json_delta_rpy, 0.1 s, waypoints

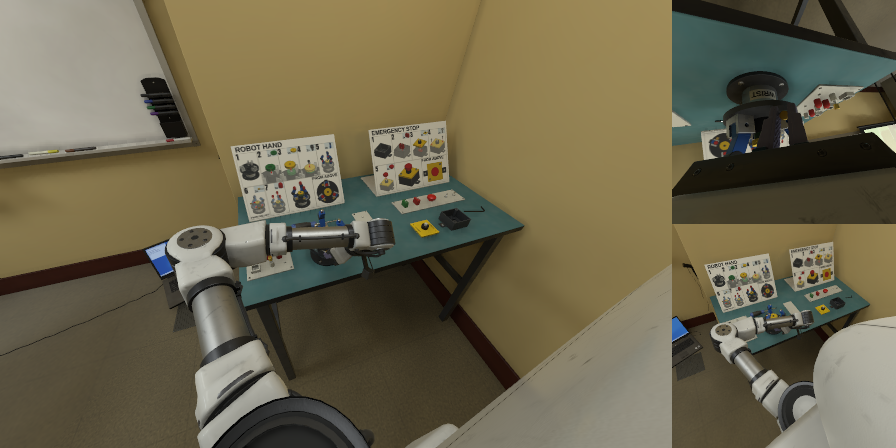R 674 -225 931, 60 29 -74, -39 92 4, 11. Base. Head -26 41. Camera 246 -37 1452, 68 -33 -65, -44 -90 0

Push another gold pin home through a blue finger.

{"arm": {"position": {"x": 2.3, "y": 2.3, "z": -1.0}, "rotation": {"roll": 0.5, "pitch": -0.3, "yaw": 0.4}, "grip": 0.00}, "base": {"forward": 0.4, "left": 0.5, "turn_left": 0.0}, "head": {"pan": 0.2, "tilt": 0.0}}
